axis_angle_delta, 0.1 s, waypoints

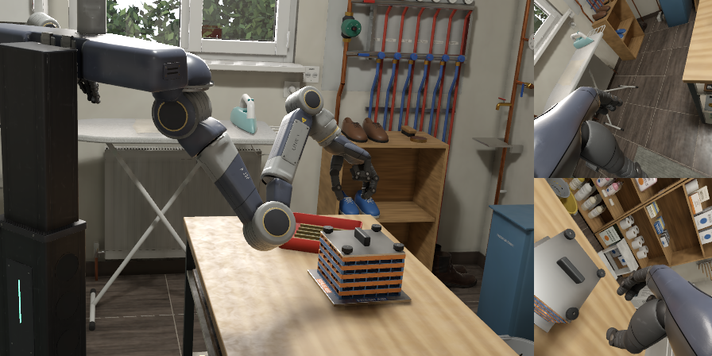R 374 -482 269, -21 -27 -94, 79 -61 0, 50, tips 15 15 124, 24 80 125, 6 80 125, -10 40 66, -22 40 59. L 336 358 363, 0 0 -100, -100 0 0, 96, tips 15 12 123, 21 -106 124, 4 -106 125, -13 -107 122, -28 -104 102. Base. Camera -1060 -1127 746, 82 50 -28, 54 -84 6

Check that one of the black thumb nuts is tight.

done
